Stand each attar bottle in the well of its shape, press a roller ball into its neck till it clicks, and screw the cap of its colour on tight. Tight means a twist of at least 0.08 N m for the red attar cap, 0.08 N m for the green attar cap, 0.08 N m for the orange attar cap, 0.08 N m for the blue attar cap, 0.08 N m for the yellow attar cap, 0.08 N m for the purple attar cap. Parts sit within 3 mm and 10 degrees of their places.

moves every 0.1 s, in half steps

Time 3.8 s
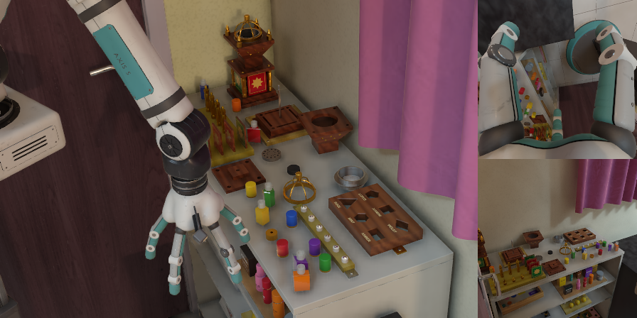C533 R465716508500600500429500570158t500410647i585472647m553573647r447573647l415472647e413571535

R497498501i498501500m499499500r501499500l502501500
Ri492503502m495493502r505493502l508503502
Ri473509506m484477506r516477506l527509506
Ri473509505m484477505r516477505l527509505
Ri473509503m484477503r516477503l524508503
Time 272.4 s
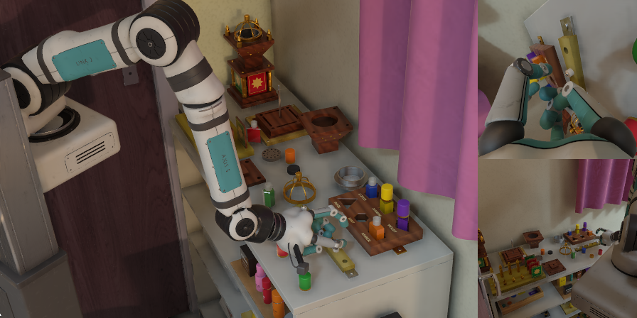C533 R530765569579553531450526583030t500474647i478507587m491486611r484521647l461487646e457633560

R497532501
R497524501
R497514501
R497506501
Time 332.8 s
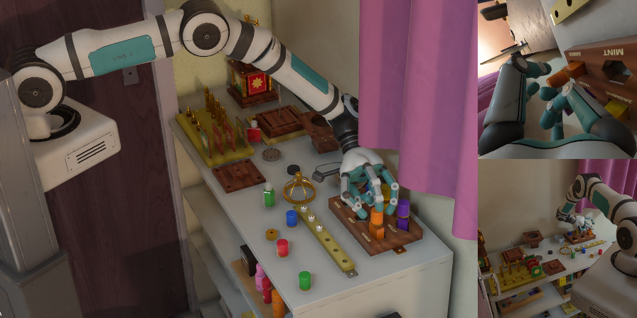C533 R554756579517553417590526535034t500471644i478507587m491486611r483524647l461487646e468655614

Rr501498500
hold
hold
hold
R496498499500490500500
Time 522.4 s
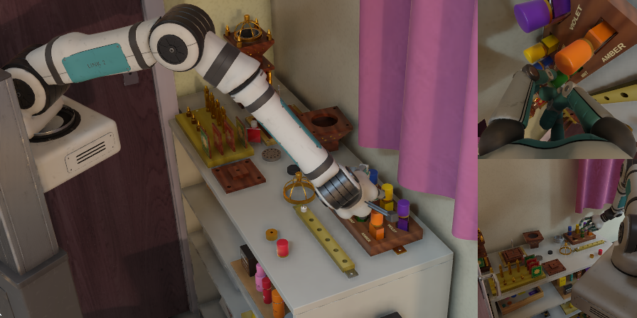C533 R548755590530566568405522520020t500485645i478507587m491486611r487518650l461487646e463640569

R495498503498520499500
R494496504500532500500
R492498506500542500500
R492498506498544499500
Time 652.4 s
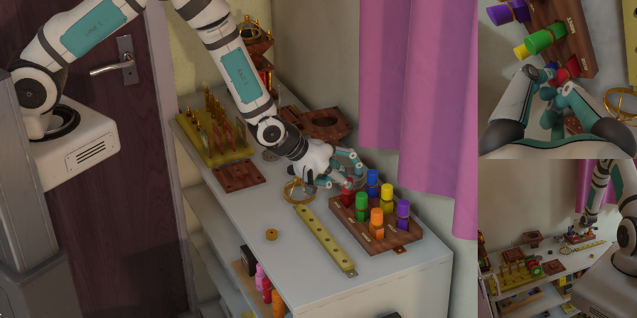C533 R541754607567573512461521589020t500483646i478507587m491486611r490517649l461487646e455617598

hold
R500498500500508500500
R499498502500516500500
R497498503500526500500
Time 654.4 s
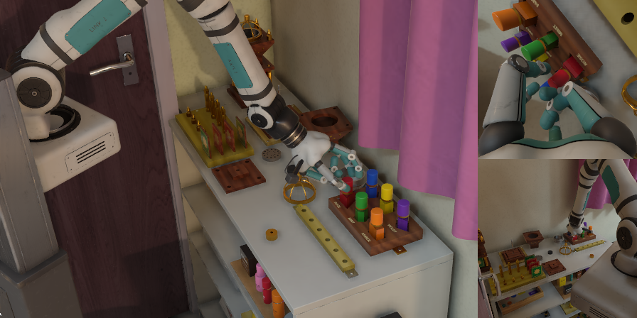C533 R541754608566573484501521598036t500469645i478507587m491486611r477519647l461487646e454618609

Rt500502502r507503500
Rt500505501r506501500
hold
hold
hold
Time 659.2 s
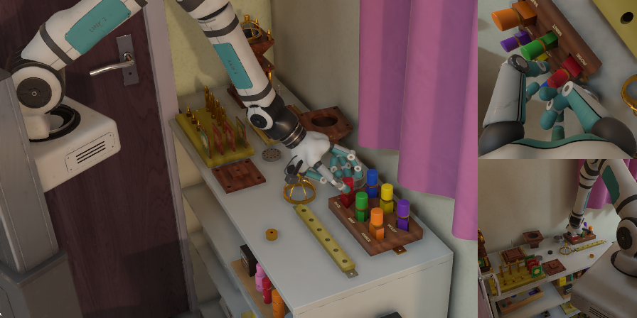C533 R540755608567573484501521598034t500470646i478507587m491486611r486524647l461487646e454618609

Rt500504501
Rr499499500
hold
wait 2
R491488501
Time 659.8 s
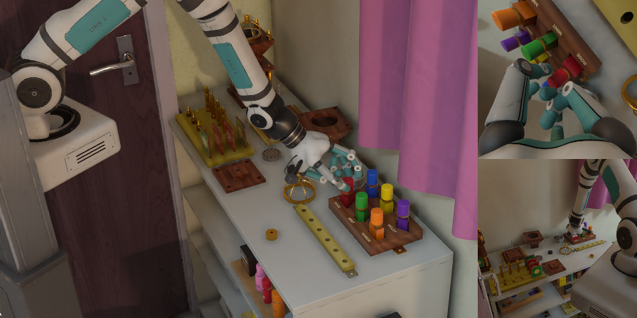C533 R540754608567573484501521598030t500473647i478507587m491486611r485522646l461487646e454617609

R480476504
R456458504
R435448499
R417448491
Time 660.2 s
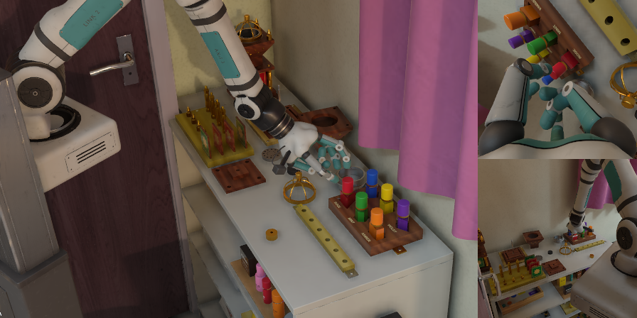C533 R532747609567573484500521598030t500473647i478507587m491486611r485522646l461487646e447609609

R407454482
R408460478
R418468479
R440478484
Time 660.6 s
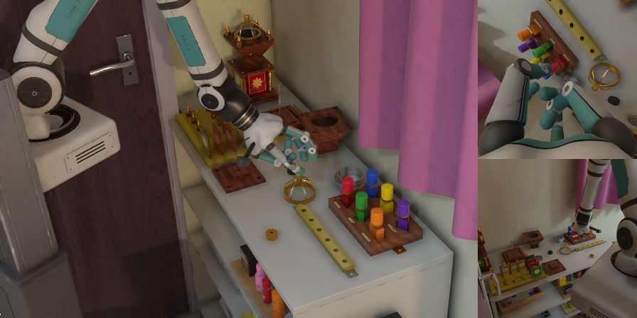C533 R513738605567573484500521598030t500473647i478507587m491486611r485522646l461487646e435598607

R461486489
R481494494499500502500
hold
hold
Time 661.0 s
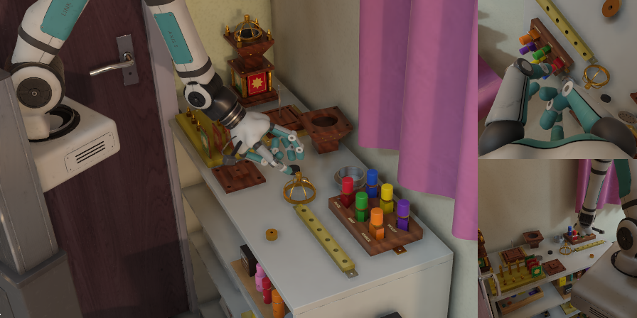C533 R508736603566573484500521598030t500473647i478507587m491486611r485522646l461487646e432595606

R501498498
hold
hold
hold
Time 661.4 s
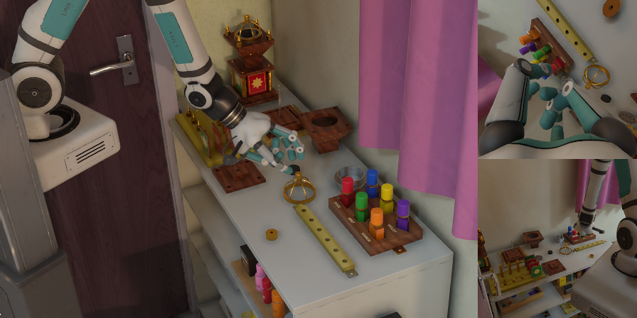C533 R508736603566573484500521598030t500473647i478507587m491486611r485522646l461487646e432595606

hold
hold
hold
hold
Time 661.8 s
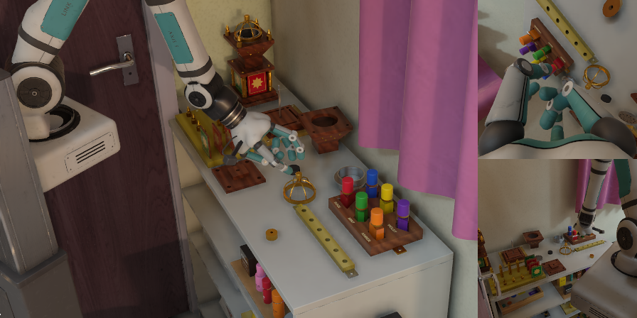C533 R508736603566573484500521598030t500473647i478507587m491486611r485522646l461487646e432595606

done
